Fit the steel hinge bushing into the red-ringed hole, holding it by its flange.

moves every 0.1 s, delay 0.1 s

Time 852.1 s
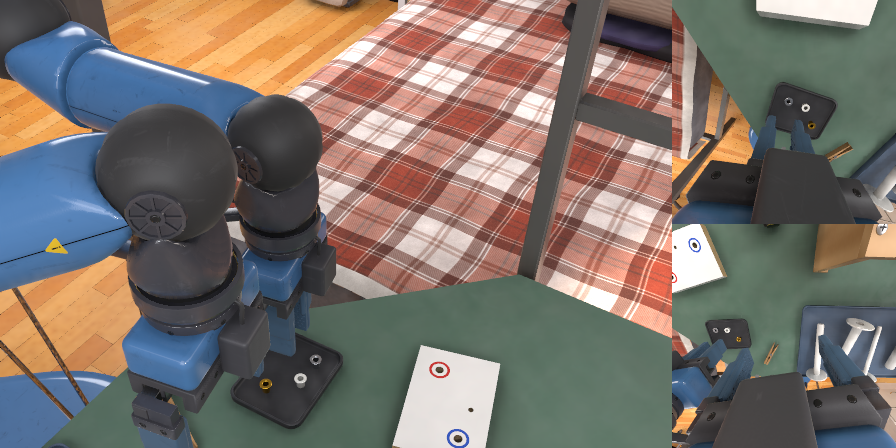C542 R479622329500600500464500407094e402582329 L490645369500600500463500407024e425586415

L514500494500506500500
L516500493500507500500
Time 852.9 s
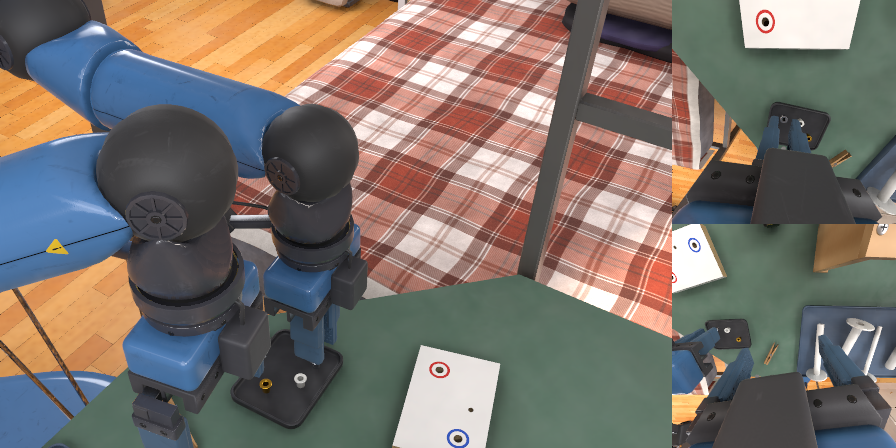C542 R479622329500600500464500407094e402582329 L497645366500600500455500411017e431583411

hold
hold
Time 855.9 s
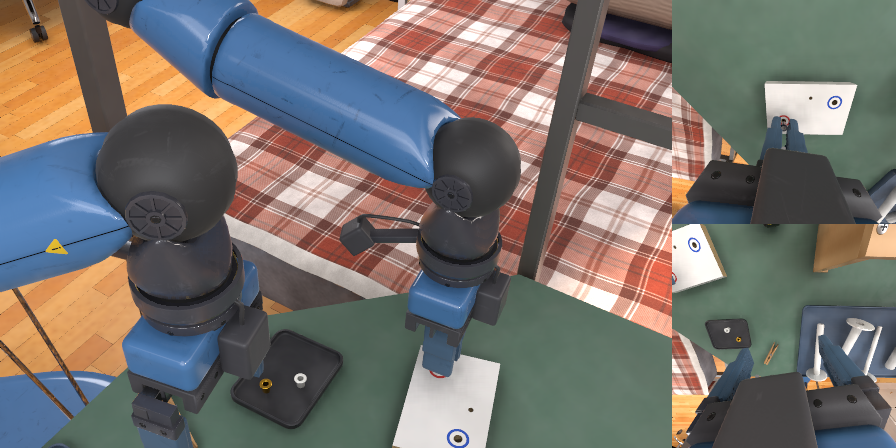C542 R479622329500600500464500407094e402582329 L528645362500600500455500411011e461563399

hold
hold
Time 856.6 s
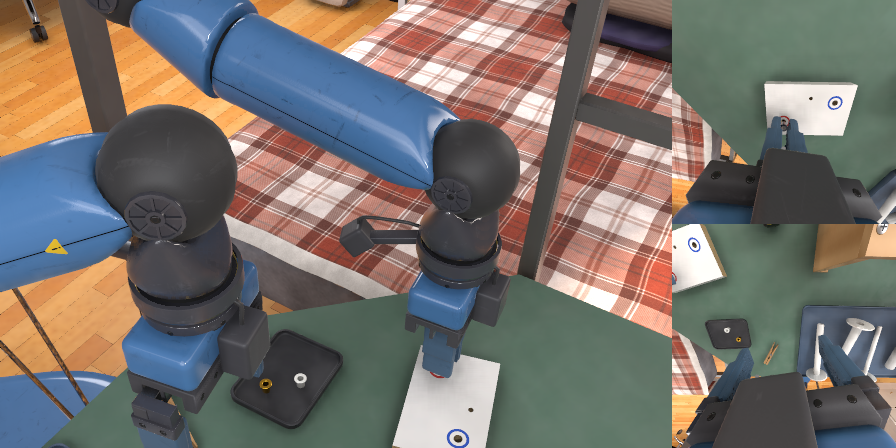C542 R479622329500600500464500407094e402582329 L528646362500600500455500411011e461563399

L500502500
L500502500
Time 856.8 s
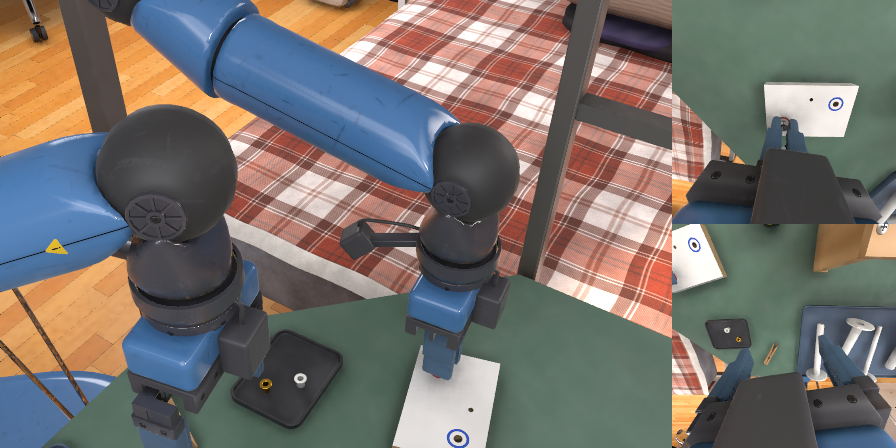C542 R479622329500600500464500407094e402582329 L528647362500600500455500411011e461562398

L500502500
L500502500
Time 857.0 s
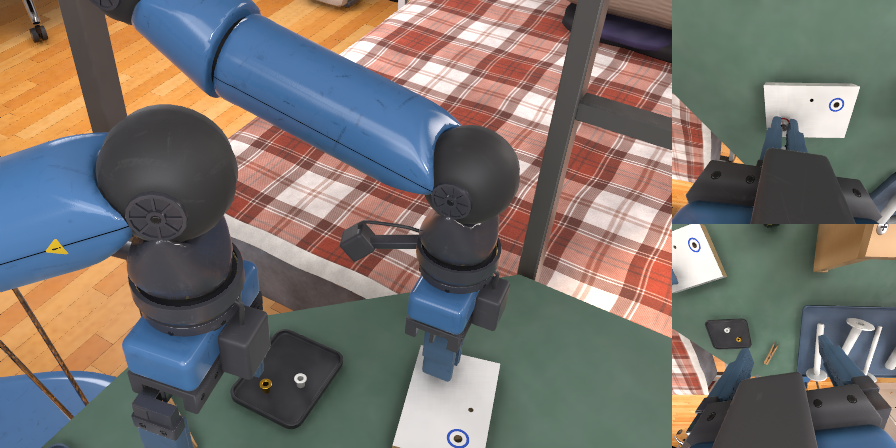C542 R479622329500600500464500407094e402582329 L528647362500600500455500411011e462562398

hold
L499503501
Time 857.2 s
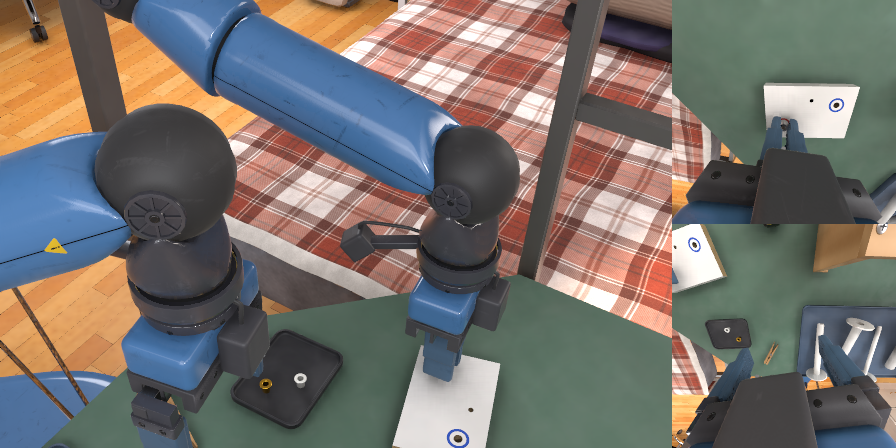C542 R479622329500600500464500407094e402582329 L528647362500600500455500411011e462562398

hold
hold
L499501501
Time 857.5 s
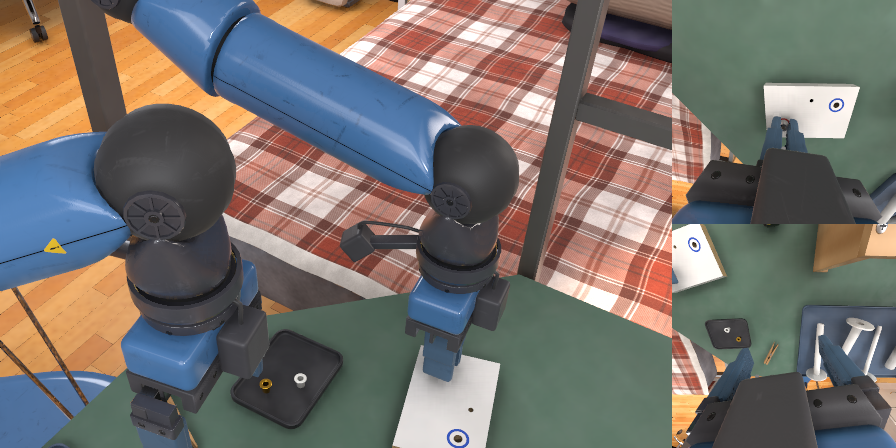C542 R479622329500600500464500407094e402582329 L528647362500600500455500411011e462562398

L499499501
hold
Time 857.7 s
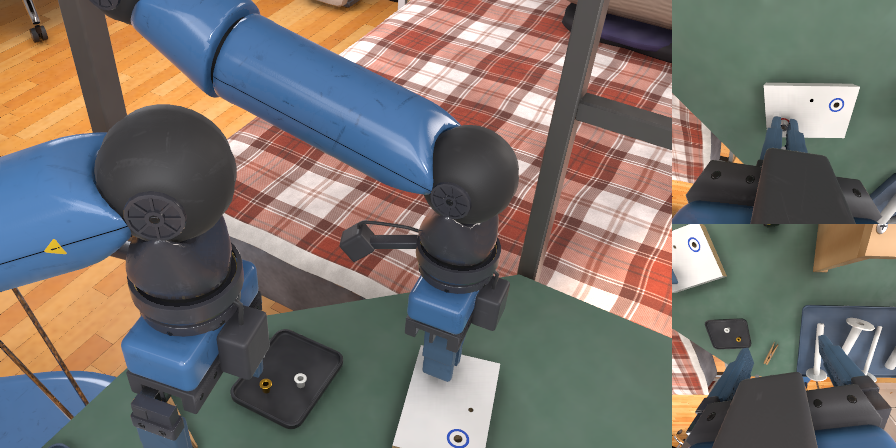C542 R479622329500600500464500407094e402582329 L528647362500600500455500411011e462562398

hold
L499500500
L499501500
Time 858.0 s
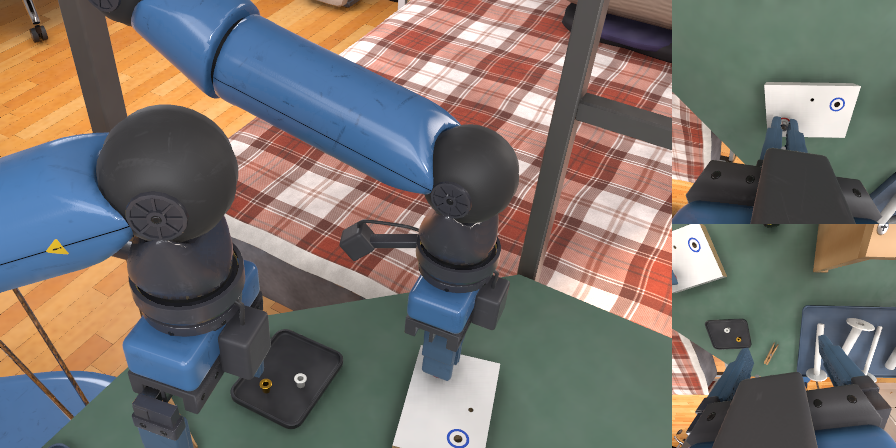C542 R479622329500600500464500407094e402582329 L528647362500600500455500411011e461562398

L500502500
L500502500
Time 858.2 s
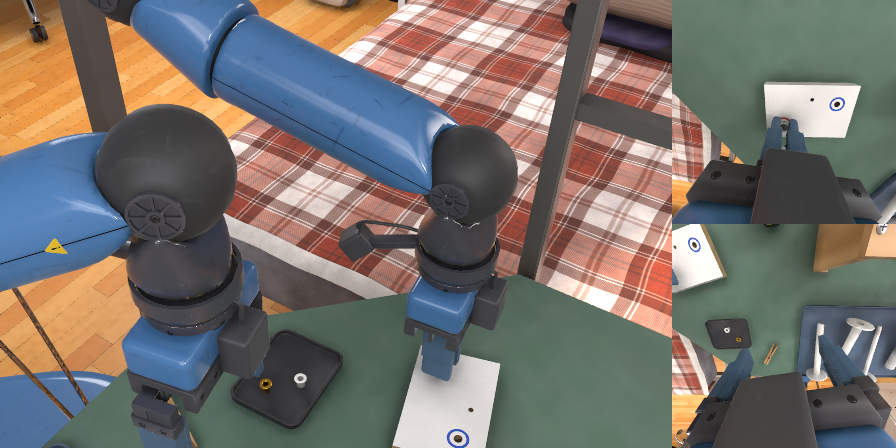C542 R479622329500600500464500407094e402582329 L528647362500600500455500411011e461562398

hold
hold
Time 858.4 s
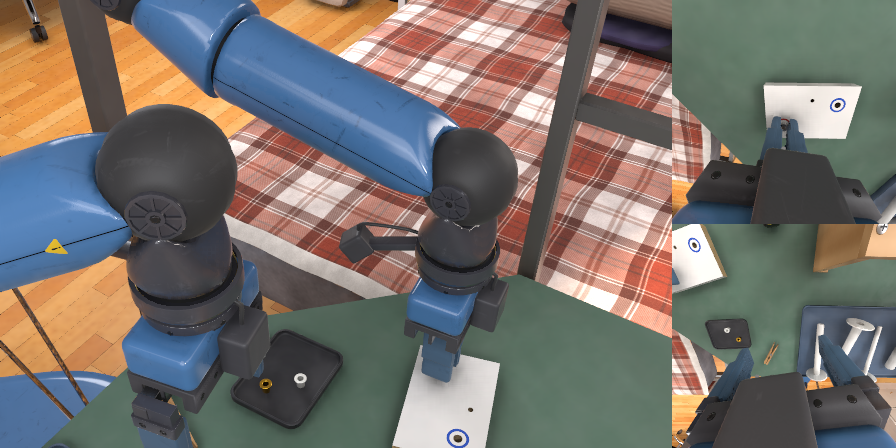C542 R479622329500600500464500407094e402582329 L528648362500600500455500411011e462562398

hold
L500502500
L500504500
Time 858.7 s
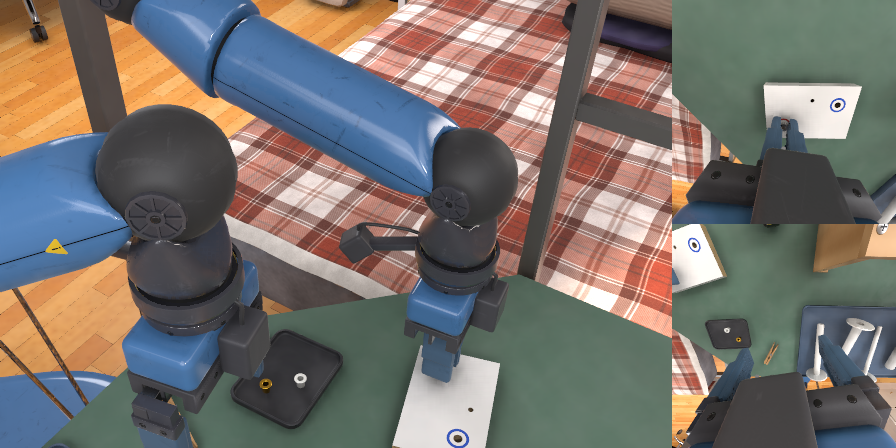C542 R479622329500600500464500407094e402582329 L528648362500600500455500411011e462562398

L500503500
L500502500500500500510
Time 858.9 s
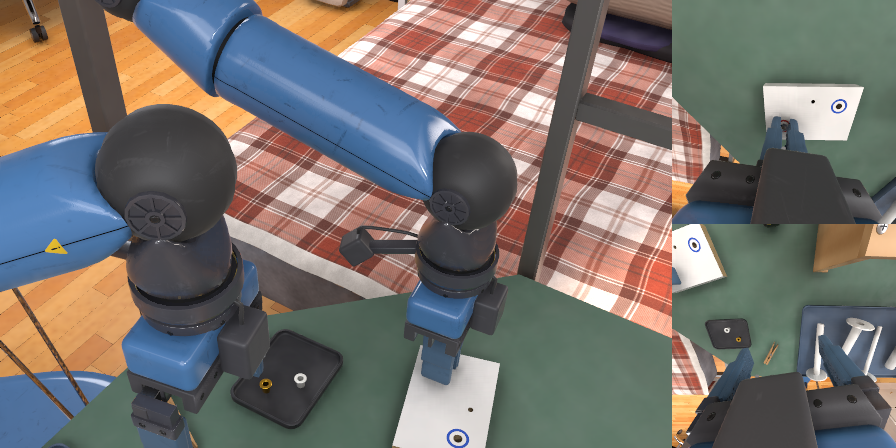C542 R479622329500600500464500407094e402582329 L528649362500600500455500411011e462561398

L500501500500500500507
hold
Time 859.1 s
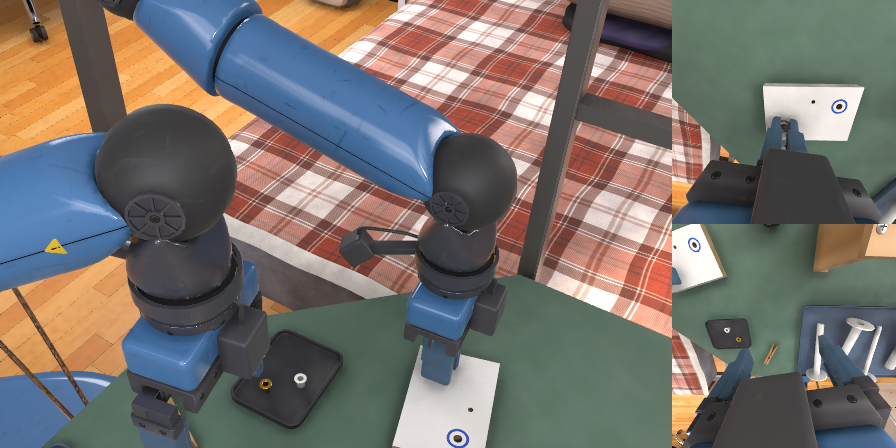C542 R479622329500600500464500407094e402582329 L528649362500600500455500411011e462561398

hold
hold
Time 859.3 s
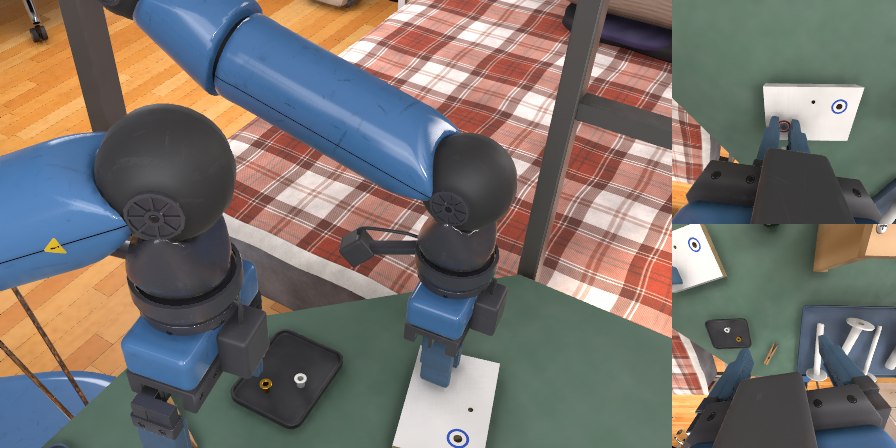C542 R479622329500600500464500407094e402582329 L528649362500600500455500411020e463561398

hold
hold
L499498500
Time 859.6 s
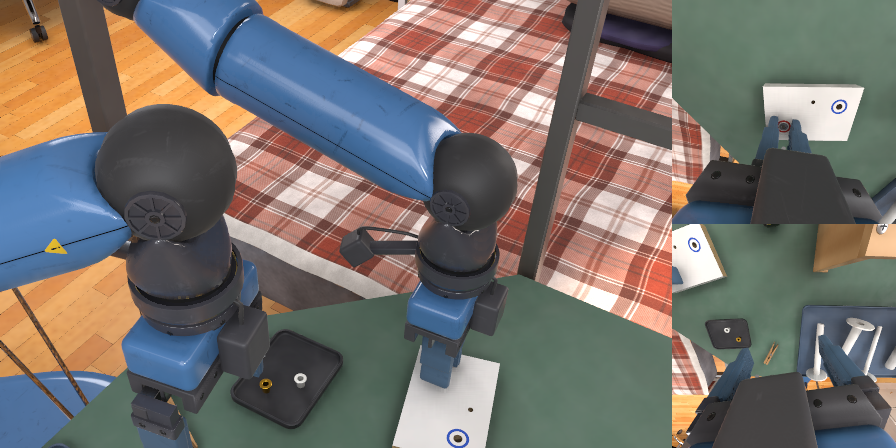C542 R479622329500600500464500407094e402582329 L528649362500600500455500411018e463561398

L499495500500500500482
hold
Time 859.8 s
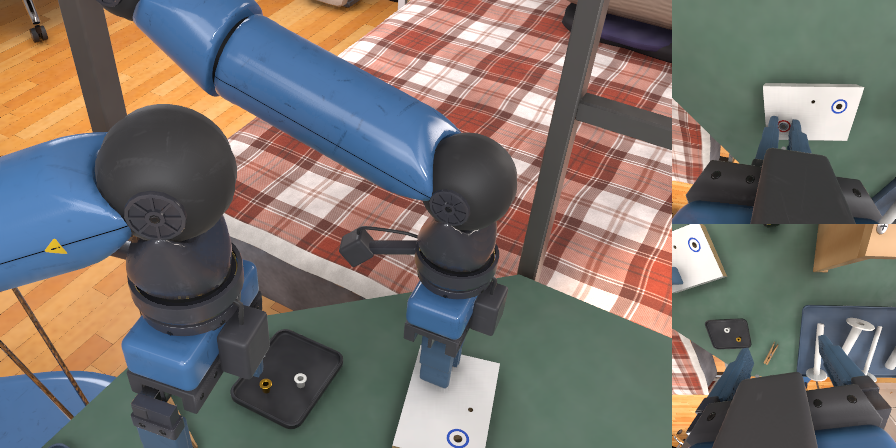C542 R479622329500600500464500407094e402582329 L527649362500600500455500411018e462561398

hold
hold
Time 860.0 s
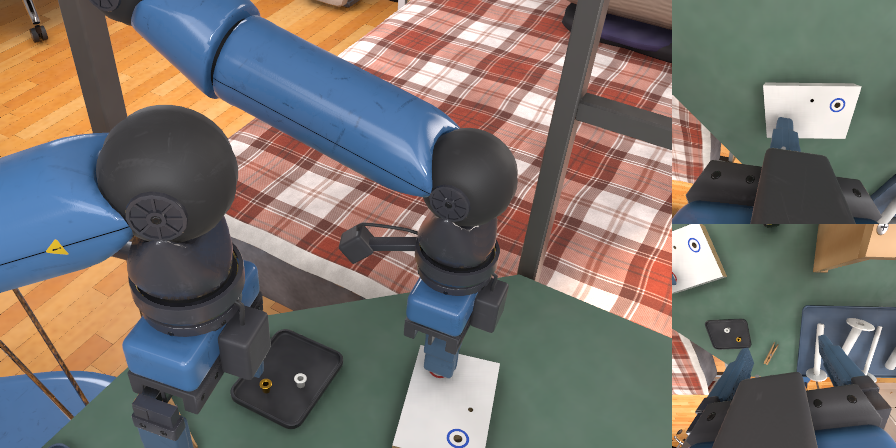C542 R479622329500600500464500407094e402582329 L527648362500600500455500411000e461562398

hold
L500502500
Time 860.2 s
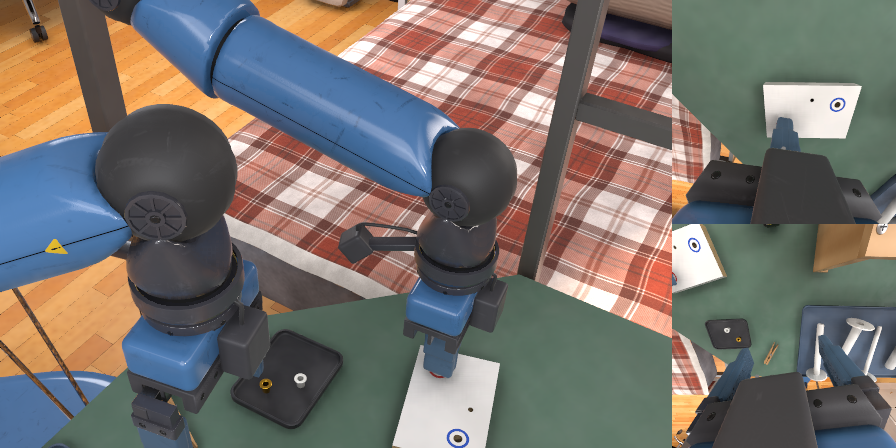C542 R479622329500600500464500407094e402582329 L527648362500600500455500411000e461562398

L500504500
L500505500
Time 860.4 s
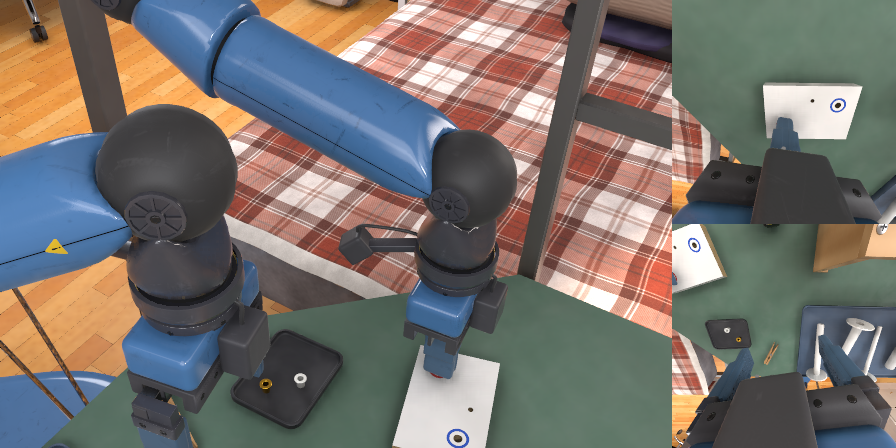C542 R479622329500600500464500407094e402582329 L527648362500600500455500411000e462562398

L500504500
hold
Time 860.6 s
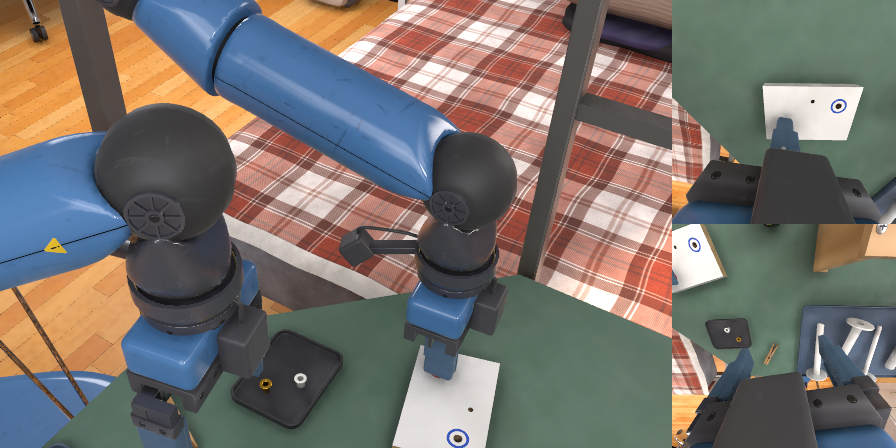C542 R479622329500600500464500407094e402582329 L527649362500600500455500411000e462561398

hold
hold
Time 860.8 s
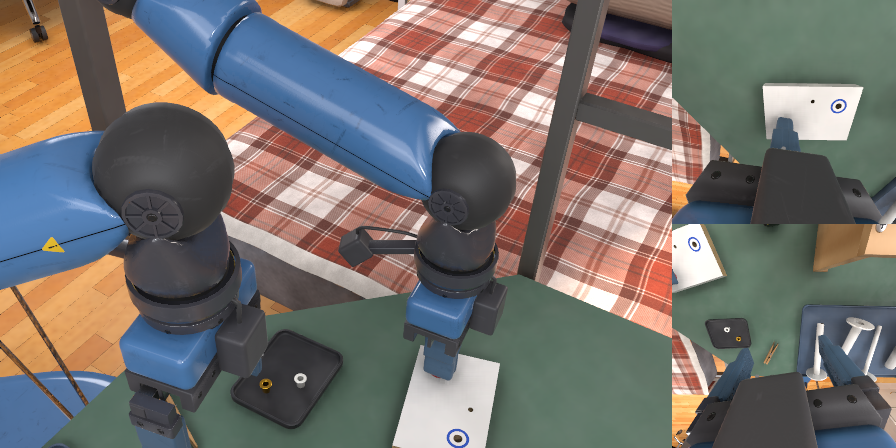C542 R479622329500600500464500407094e402582329 L527649362500600500455500411000e463561398

L500497501500500500539
L499489501500500500540
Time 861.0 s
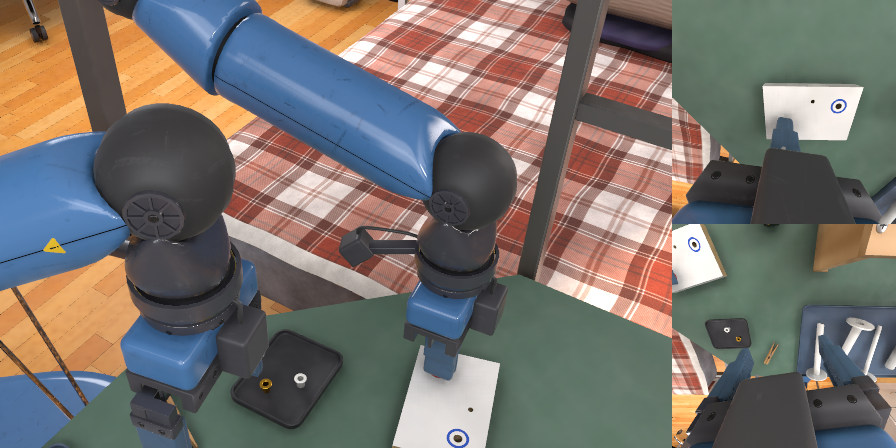C542 R479622329500600500464500407094e402582329 L527649362500600500455500411000e463561398

L498477501500500500540
L494468503500500500540
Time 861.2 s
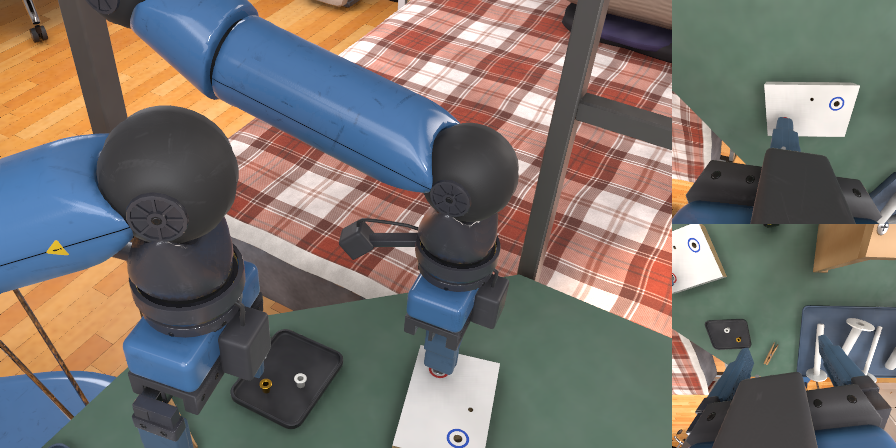C542 R480622329500600500464500407094e402582329 L527645362500600500455500411000e461563399

L489466506500500500540
L486469508500500500540
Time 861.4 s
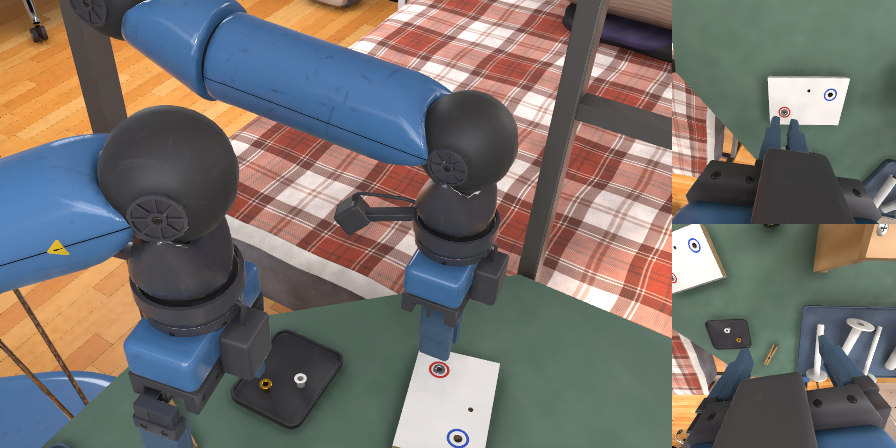C542 R480622329500600500464500407094e402582329 L526638363500600500455500411021e457567400

L487477507500500500540
L490485505500500501540
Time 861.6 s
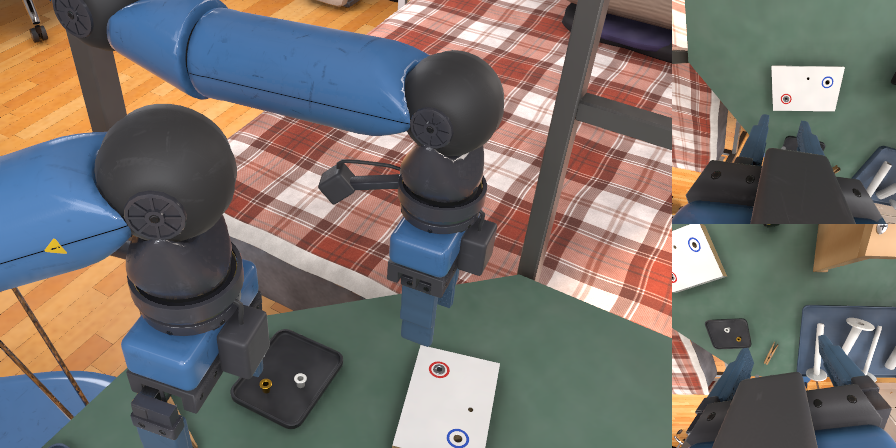C542 R479622329500600500464500407094e402582329 L523631364501600500455500411049e453570403

L495492503500500501538
L499497501
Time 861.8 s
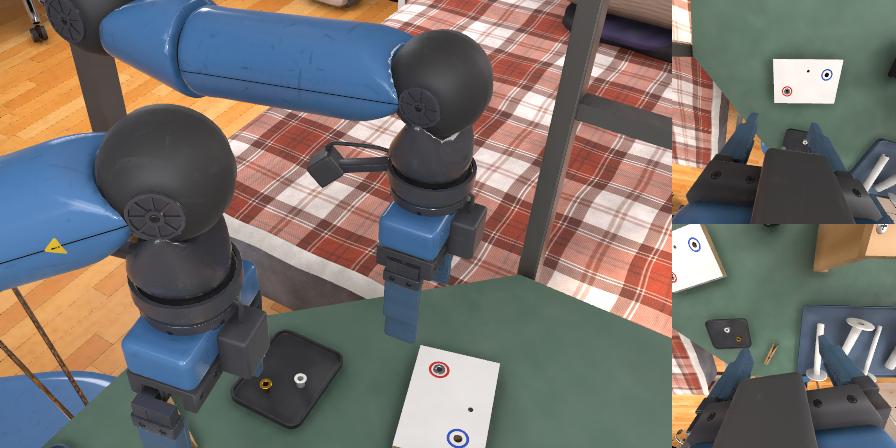C542 R479622329500600500464500407094e402582329 L521629365500600500455500411078e451572404

hold
hold
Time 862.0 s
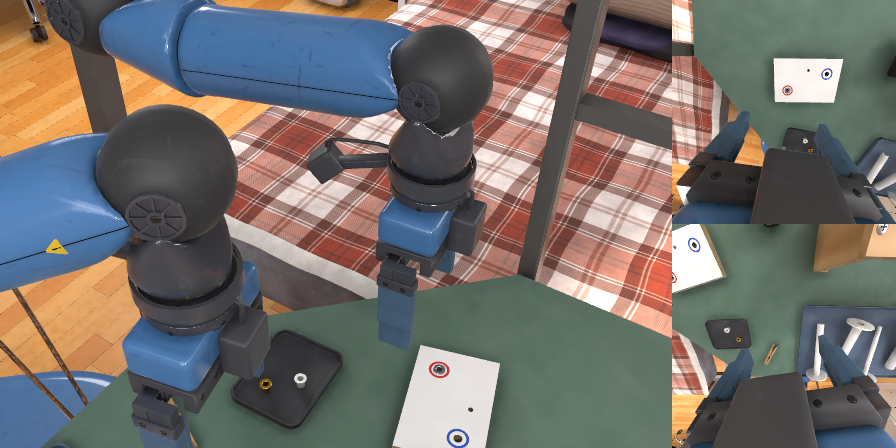C542 R479622329500600500464500407094e402582329 L521629365500600500455500411094e451573404

hold
hold
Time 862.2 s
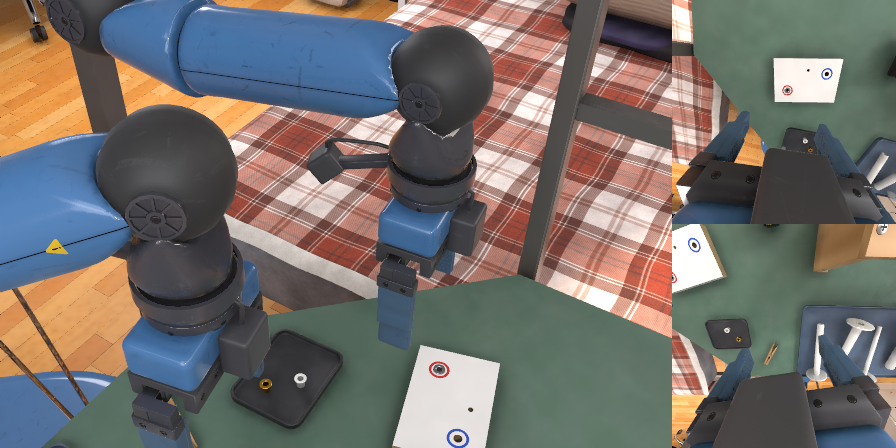C542 R479622329500600500464500407094e402582329 L521629365500600500455500411094e451572404

hold
hold
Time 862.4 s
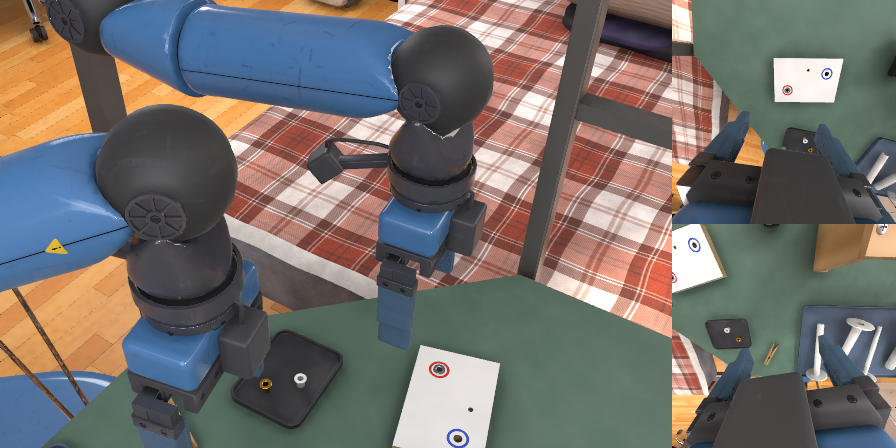C542 R479622329500600500464500407094e402582329 L521629365500600500455500411094e451572404

hold
hold
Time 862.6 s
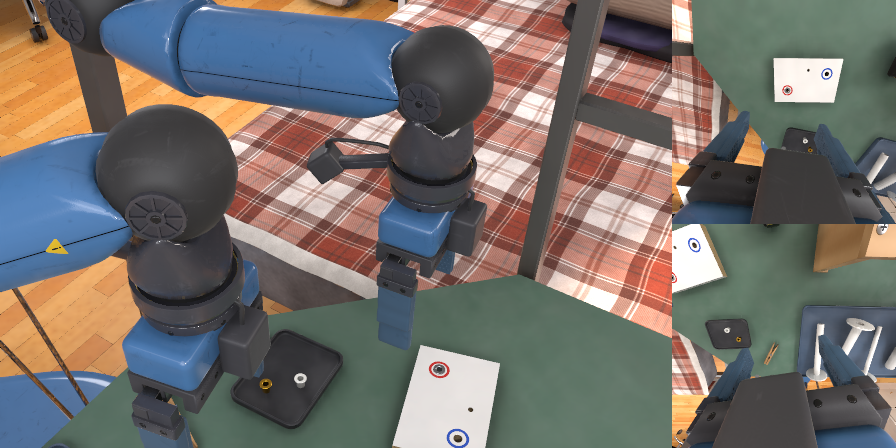C542 R479622329500600500464500407094e402582329 L521629365500600500455500411094e451572404

done
